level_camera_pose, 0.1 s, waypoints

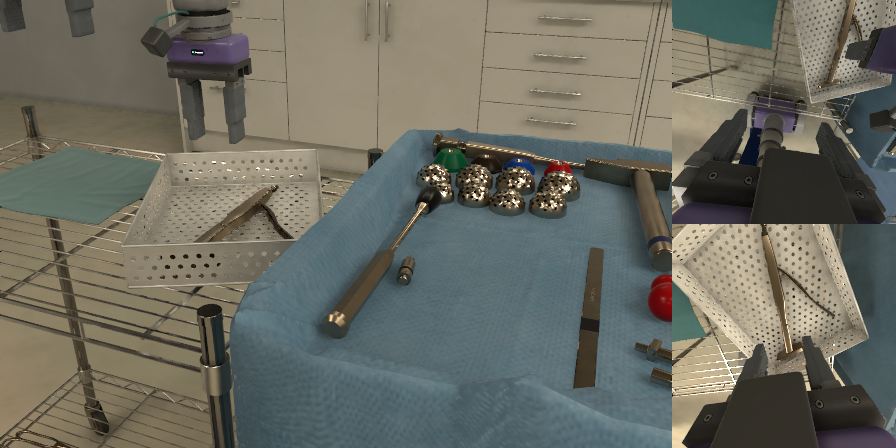R -162 277 859, 1 100 0, 94 -1 -33, 49. L -340 128 812, 0 100 0, 93 0 -38, 94. Camera 1239, 0 44 90, 100 1 0
R460569465501600500594499467049 L415532453500600500593500462094

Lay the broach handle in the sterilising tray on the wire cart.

R460567465501600500594499467049
